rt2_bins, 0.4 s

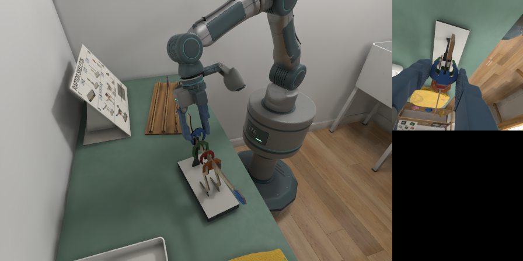R 607 124 193, -5 32 -94, -98 16 11, 49. Camera 923 531 649, -43 -61 -66, -82 57 0

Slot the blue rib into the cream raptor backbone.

0 129 127 120 127 130 128 124
